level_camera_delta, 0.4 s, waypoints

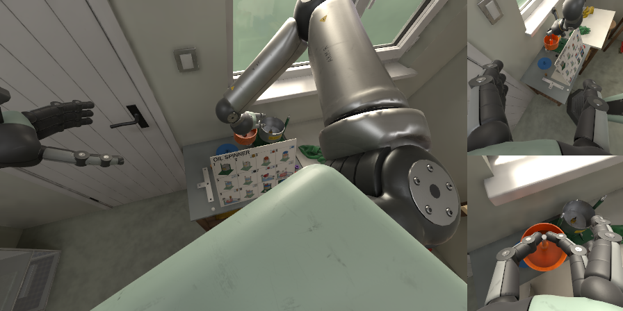R 62 522 544, 15 65 75, 99 -7 -13, 3, tips 0 -13 144, 23 79 145, 0 8 146, -23 82 144. L -291 257 220, 53 58 61, 65 18 -74, 126, tips 0 76 145, 23 -74 147, 0 -74 147, -23 -74 147. Base. Camera 842, 0 84 55, 100 0 0

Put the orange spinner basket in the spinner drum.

R655477544500511500497t500514493i500500500m500477487r500500500 L501500500500500500500 B500500500
